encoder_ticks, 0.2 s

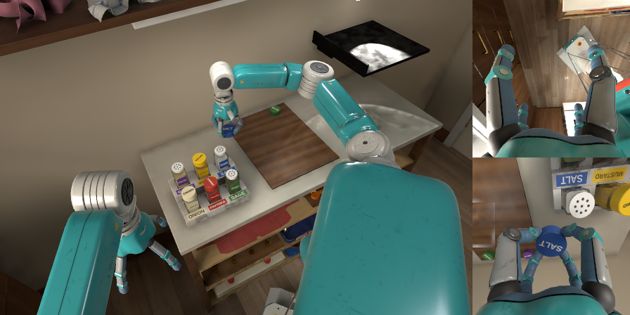R joints 68 73 -51 92 -89 99 -145, 492 -400 948, 0 -1 -100, 100 -4 0, 40, tips 0 -28 123, 28 0 123, 0 25 122, -25 0 122. L joints 112 50 -76 92 -64 97 -22, 445 126 1088, 0 0 -100, 0 -100 0, 126, tips 0 73 123, 73 0 123, 0 -73 123, -73 0 123. Torso joints 376. Base. Camera 153 285 1659, 28 -60 -75, -93 -36 -5
2825,2880,1469,3089,1036,3179,403,40,0,-28,123,28,0,123,0,25,122,-25,0,122,3325,2615,1180,3096,1316,3152,1796,126,0,73,123,73,0,123,0,-73,123,-73,0,123,376,0,0,2048

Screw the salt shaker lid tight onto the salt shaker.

2868,2830,1468,3117,1041,3212,259,25,0,-6,112,-3,-1,107,1,-4,107,3,-1,108,3325,2615,1180,3096,1316,3151,1796,126,0,73,123,73,0,123,0,-73,123,-73,0,123,376,0,0,2048
